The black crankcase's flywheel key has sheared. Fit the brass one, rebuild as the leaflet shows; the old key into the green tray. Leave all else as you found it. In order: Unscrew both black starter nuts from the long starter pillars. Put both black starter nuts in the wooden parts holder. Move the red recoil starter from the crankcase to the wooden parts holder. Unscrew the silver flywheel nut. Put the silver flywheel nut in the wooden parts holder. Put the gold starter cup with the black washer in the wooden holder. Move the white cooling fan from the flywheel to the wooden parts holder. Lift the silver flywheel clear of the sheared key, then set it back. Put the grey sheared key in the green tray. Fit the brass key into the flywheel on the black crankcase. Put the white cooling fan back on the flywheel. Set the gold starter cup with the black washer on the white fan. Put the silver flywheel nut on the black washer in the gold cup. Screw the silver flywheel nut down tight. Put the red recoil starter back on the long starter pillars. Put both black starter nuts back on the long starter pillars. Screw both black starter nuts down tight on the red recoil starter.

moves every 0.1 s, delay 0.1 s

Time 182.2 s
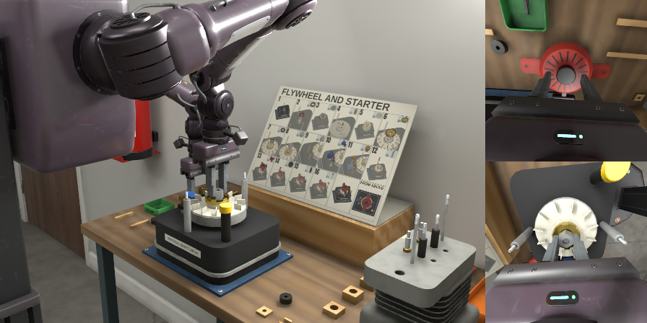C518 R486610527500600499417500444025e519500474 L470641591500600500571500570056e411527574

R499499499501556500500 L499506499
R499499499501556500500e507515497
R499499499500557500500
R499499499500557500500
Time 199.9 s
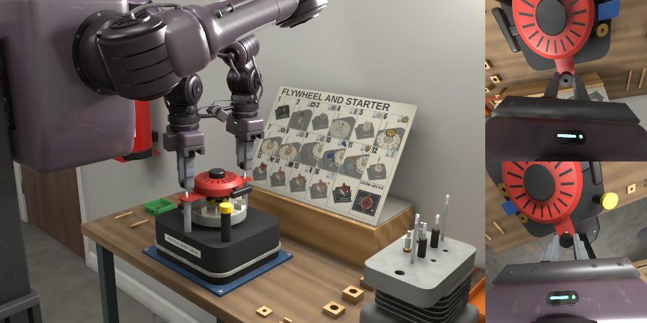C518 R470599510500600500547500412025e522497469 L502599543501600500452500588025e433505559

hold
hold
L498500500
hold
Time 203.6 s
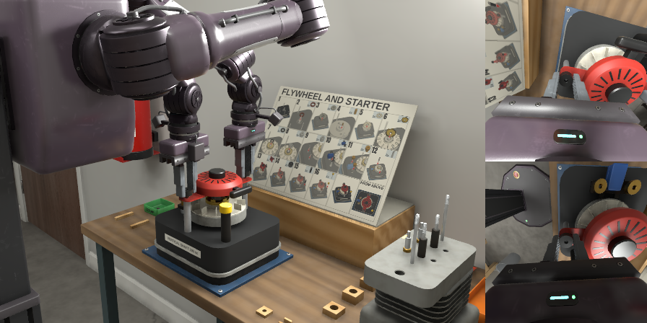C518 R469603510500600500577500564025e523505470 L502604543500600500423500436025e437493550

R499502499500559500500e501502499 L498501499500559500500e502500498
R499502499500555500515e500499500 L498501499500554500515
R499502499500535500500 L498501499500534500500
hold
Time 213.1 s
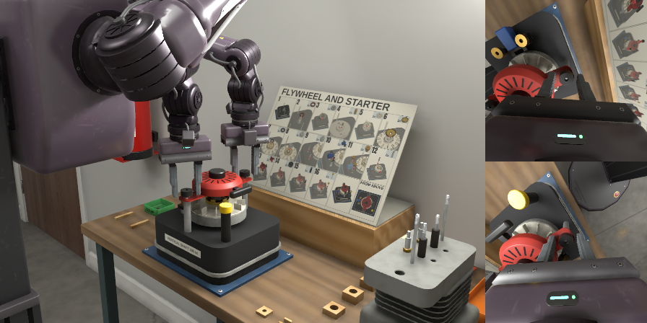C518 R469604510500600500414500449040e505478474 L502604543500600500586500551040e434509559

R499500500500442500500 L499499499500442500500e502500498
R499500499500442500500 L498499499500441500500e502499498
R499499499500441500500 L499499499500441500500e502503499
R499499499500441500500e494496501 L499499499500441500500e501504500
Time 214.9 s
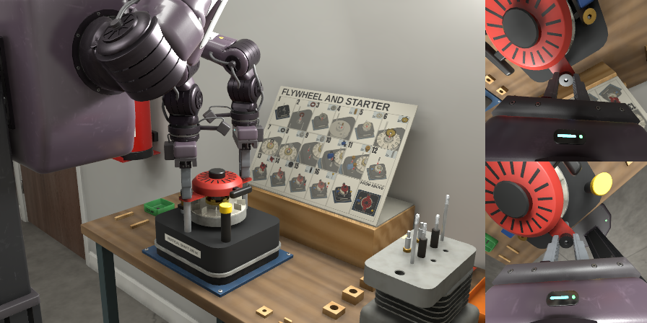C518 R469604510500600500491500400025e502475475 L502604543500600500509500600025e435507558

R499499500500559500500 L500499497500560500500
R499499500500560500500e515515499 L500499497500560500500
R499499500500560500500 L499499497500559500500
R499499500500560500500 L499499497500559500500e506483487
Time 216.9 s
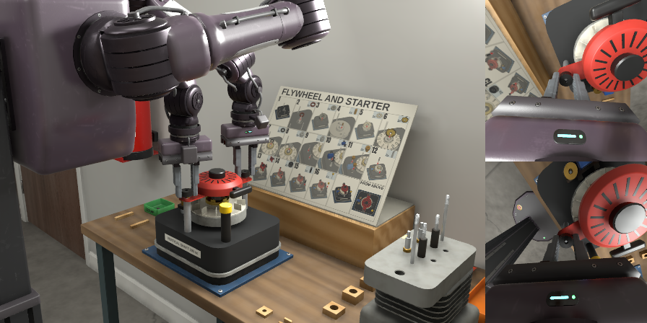C518 R469604510500600500599500513025e524506470 L502604543500600500401500486025e437492549

R499499500500534500500 L499499498500534500500
L499499498500512499500
hold
hold
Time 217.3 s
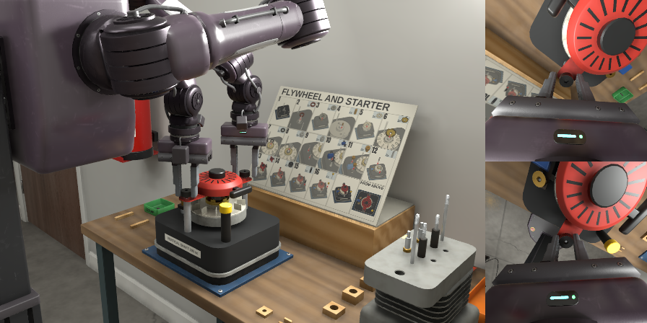C518 R469604510500600500598500483032e524506470 L502604542500600499401501517040e438490548

hold
R499500499500496500500 L499500500500496500500
R499500498500475500500 L499500499500475500500e500515509
R499500498500453500500 L499499499500453500500
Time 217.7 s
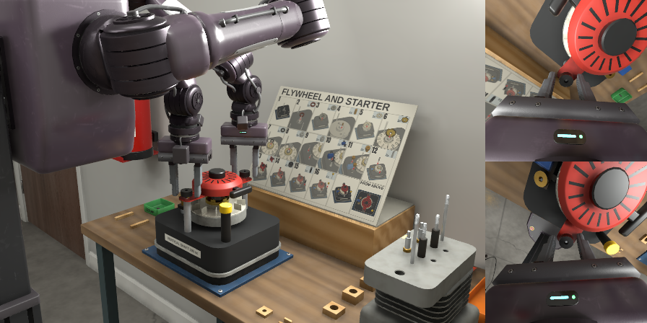C518 R469604510499600500600501499040e524505470 L502604542500600500400500500040e437492550

R499499499500444500500e494485502 L498499500500443500500
R499499500500442500500 L498500500500442500500
R499499500500441499500 L498500500500442500500
R499499499500441500500e492485503 L499499500500441500500
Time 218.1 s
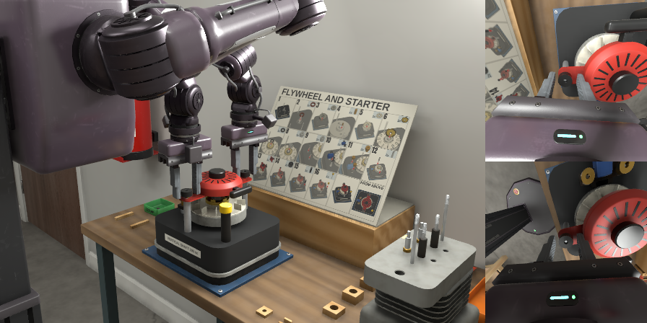C518 R469604510500600500564500576040e521499471 L502604543500600500436500423040e436500555

R500499498500441500500 L500499499500441500500
R499499499500442500500 L499500499500442500500
R499499499500442500500e490486503 L499500499500442500500
R499499500500442500500 L499499499500442500500e501514502
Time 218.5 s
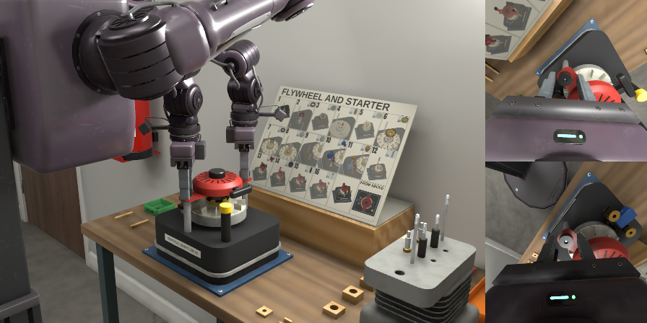C518 R469604510500600499481501598040e517492472 L502604543500600500520500402040e435508559

R499499500501441500500 L498499499500442500500e501510501
R499500499501441500500 L499499499500442500500e501501499
R499500499500442500500 L499500499500441500500e503499497
R499499499500442500500 L499499499500441500500e502500498
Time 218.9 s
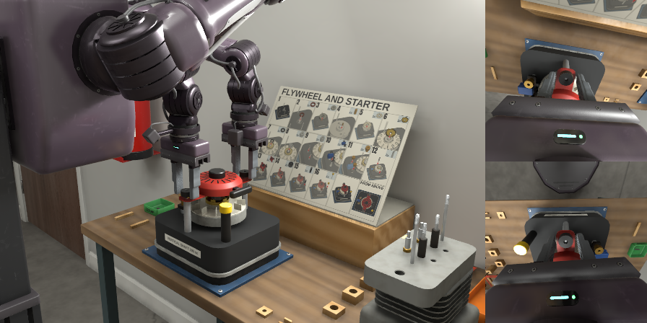C518 R469604510500600500411500546040e512485473 L502604543500600500589500455040e434509559

R500499500500441500500 L499499499500442500500e502500498
R500499499500441500500 L499499500500442500500e503503498
R499499499500442500500 L499500499500441500500e502503499
R499499499500442500500 L499500499500441500500e502500498
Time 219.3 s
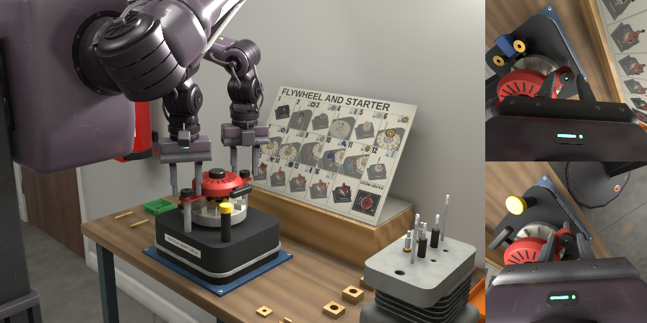C518 R469604510500600500409500459040e506479474 L502604543500600500591500541040e434509559

R499499499500441500500 L499499499500442500500e502500498
R499499499500442500500 L499499499500442500500e502503499
R499499500500442500500 L499500499500441500500e502503499
R500500500500441500500e494496501 L499500500500441500500e502501498
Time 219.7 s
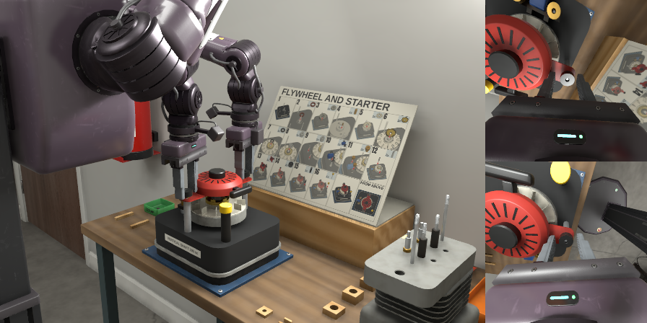C518 R469604510500600500475500403040e498473475 L502604543500600500525500597040e434509559

R499500499500441500500e501501499 L499499499500442500500e502501499
R500499499500446500474e502501500 L500499499500446500474
R500499499500467500500 L499499499500466500500
R499500499500489500500 L499499499500488500500
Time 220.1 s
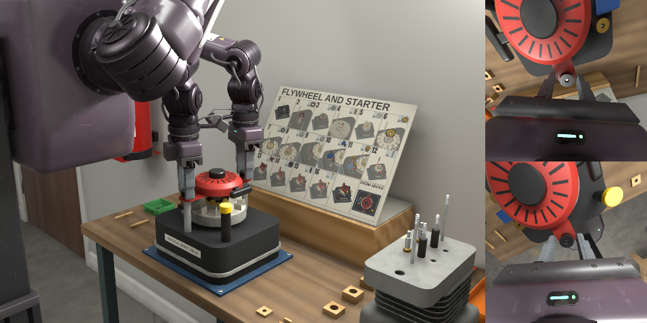C518 R470604510500600500546500411040e498473475 L502604543500600500453500588040e434511559

R499500499500498500500
R499499499
hold
hold
hold
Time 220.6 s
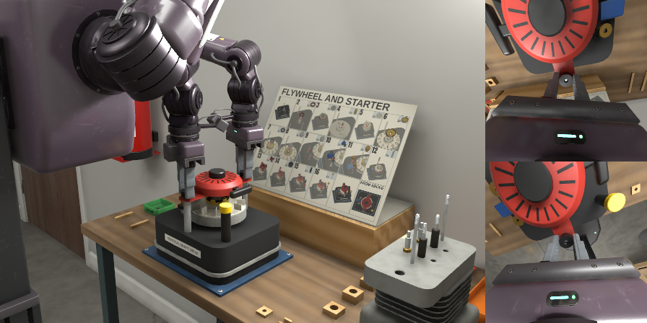C518 R469604510500600500548500412025e497473475 L502604543500600500452500588026e434511559

R499499500500525500500 L499499498500525500500
R499499500500550500500 L499499498500550500500e504488494
R499499500500558500500 L500499497500559500500
R499499500500559500500 L500499497500559500500e505485492
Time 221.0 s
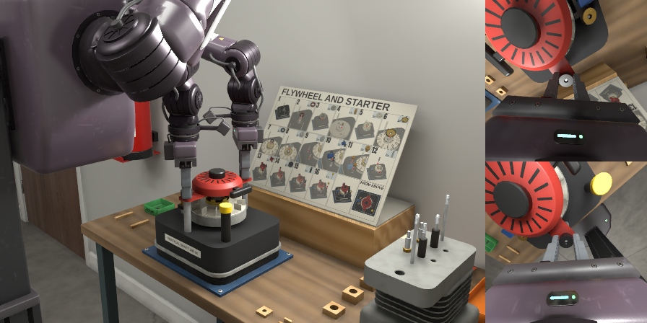C518 R469604510500600500491500400025e503477474 L502604543500600500509500600026e435507558

R499499500500560500500 L500499497500559500500
R499499500500560500500 L500499497500560500500e505484490
R499499500500559500500e514515498 L500499497500560500500
R499499500501559500500 L499499497500559500500
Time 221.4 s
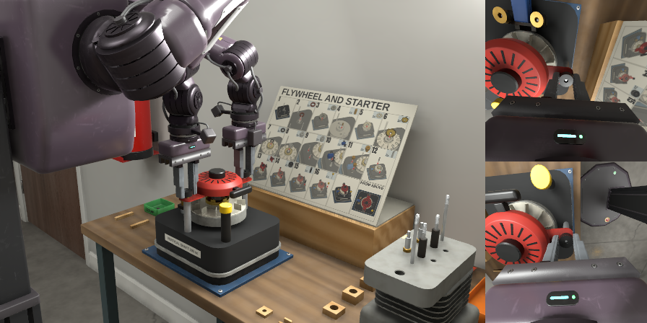C518 R469604510500600500417500445025e510483474 L502604543500600500583500555026e436499555

R499499500501560500500 L499499497500559500500
R499499500500560500500e512516498 L499499497500559500500
R499499500500559500500 L499499497500559500500e505493491
R499499500500559500500 L499499497500560500500e504499495
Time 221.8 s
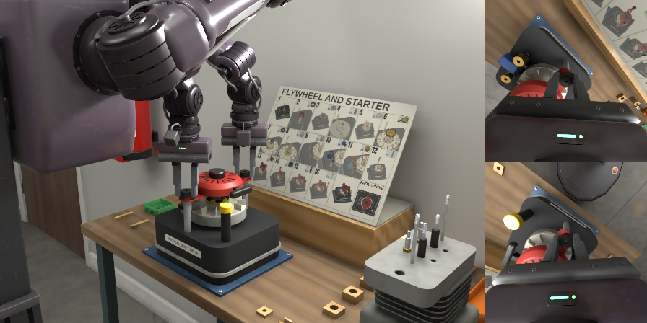C518 R469604510500600500405500531025e516490473 L502604543500600500595500470026e437494551

R499499500500559500500 L499499497500560501500e503501497
R499499500500559499500 L498499497500559501500e503502498
R499499500500559499500 L498500497500559500500e502502499
R499499500500559500500 L498500497500559500500e503503498
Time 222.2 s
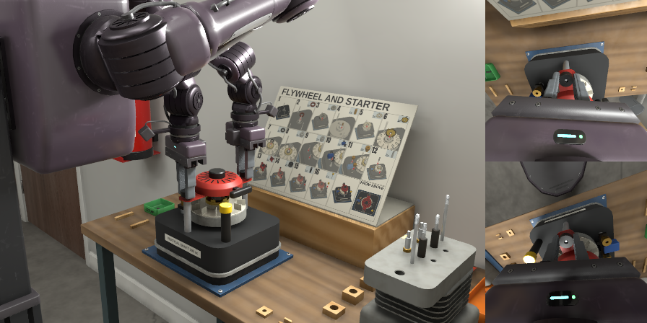C518 R469604510500600500465500594025e520496472 L502604543500600500535500406026e437493551

R499499500500559500500 L498500497500559500500e503503498
R499499500500559500500 L498500497501559500500e502502499
R499499500500559500500 L498500497501560500500e502502499
R499499500500559500500 L498500498500560500500e502502499
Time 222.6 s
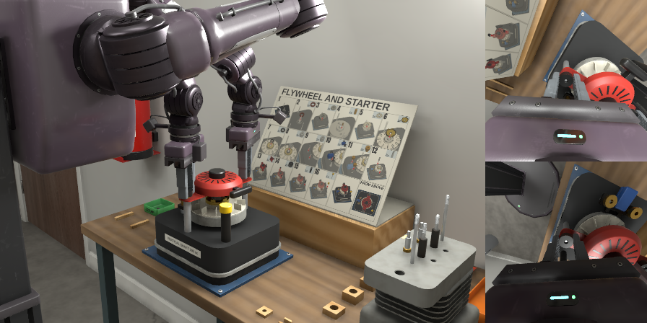C518 R469604510500600500552500586025e523503471 L502604543500600500449500414026e437493550

R499499500500559500500e504512498 L498500498500559500500e502502499
R499499500500559500500e501502500 L498500498500559500500e502502498
R499499500500558500500e501501499 L498500498500559500500e503498495
R499499500500554500515 L499500498500555500515
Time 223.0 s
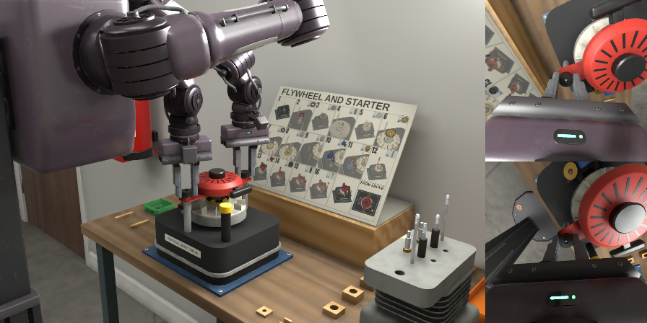C518 R469604510500600500599500513025e524506470 L502604543500600500401500487026e438492549

R499499500500534500500 L499500498500534500500
R499499500500512500500 L499500498500512500500
hold
hold
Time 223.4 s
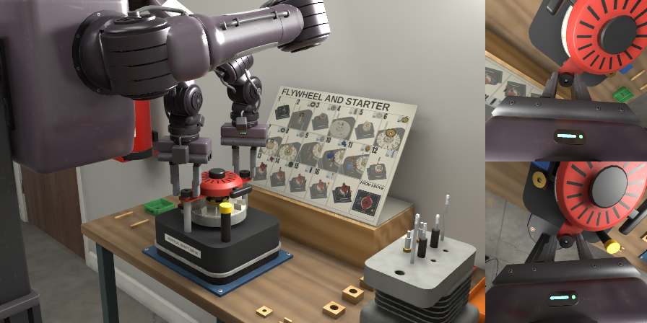C518 R469604510500600500598500482040e524508470 L502605543500600499402500518041e438490547

L499499500
R499500499500496500500 L499499500500495500500
R499500499500475500500e498493500 L499499500500475500500e498514511
R499499499500453500500 L499499500500453500500
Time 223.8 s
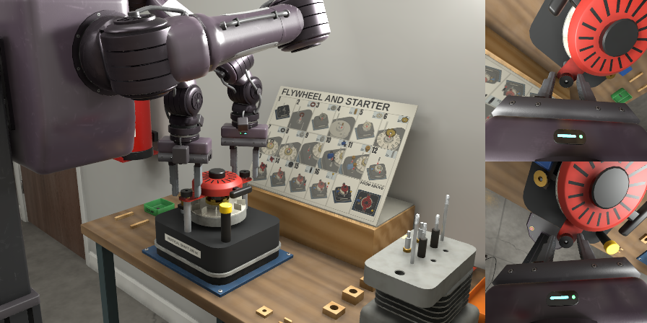C518 R470604510500600500600500499040e524506470 L502605542500600500400500501041e438493549

R499499499500443500500e494485502 L498499500500443500500
R499500499500441500500 L498499500500442500500
R499499499500441500500 L499499499500441500500
R499499499500442500500e493488503 L499500499500441500500
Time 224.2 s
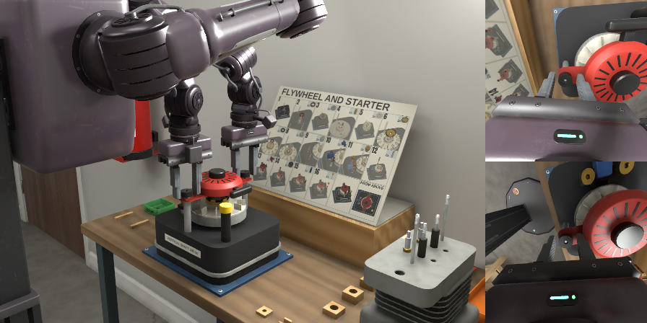C518 R469604510500600500564500577040e522500471 L502604543500600500436500423041e436500555

R499499499500442500500 L499500499500442500500
R499500499500441500500e493486502 L499499499501442500500
R499500499500441500500 L499499499501442500500e500513503
R499499499501442500500 L499499499500441500500
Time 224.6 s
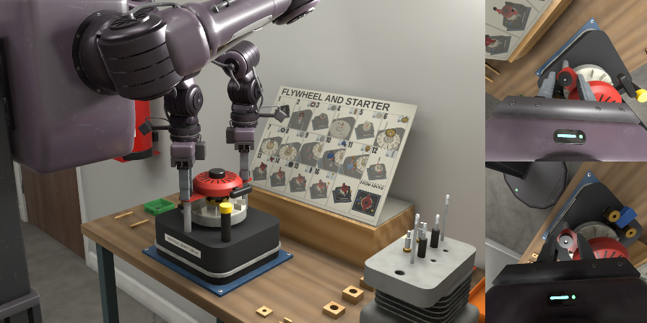C518 R469604510500600499480501598040e518494472 L502604543500600500520500402041e435507558

R499499499501442500500e490485502 L499500499500441500500e500512502
R499499500500441500500 L499500499500442500500e502504499
R500499500500441500500 L499499500500442500500e502499498
R500500499500442500500 L499499499500442500500e502500498
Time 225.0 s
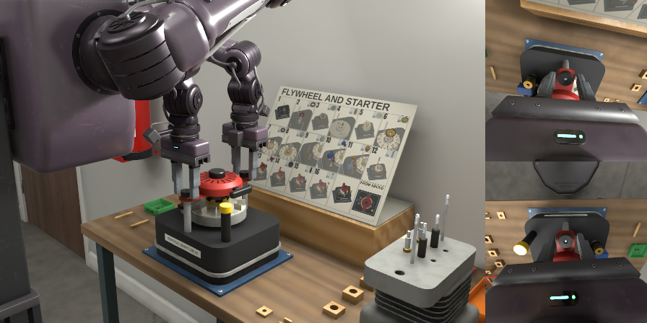C518 R469604510500600500411500546040e513487473 L502605543500600500589500454041e435509559

R499500499500442500500 L499499499500441500500e502500498
R499499499500441500500 L499499499500441500500e501501499
R499499499500442500500 L499499499500442500500e502504499
R499499499500442500500 L499499499500442500500e502500498
